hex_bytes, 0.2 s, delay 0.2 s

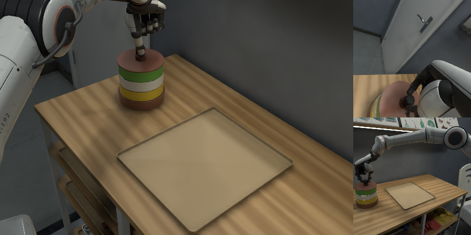R -97 563 1080, 3 100 0, 5 0 100, 13, tips 14 41 176, 27 86 178, 9 64 99, -14 59 88, -31 57 79. Camera 1499, 2 61 79, 100 -3 0

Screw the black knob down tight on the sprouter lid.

800800800800800800E0E7FC7B78087FD84F80C800800800800800800800800800
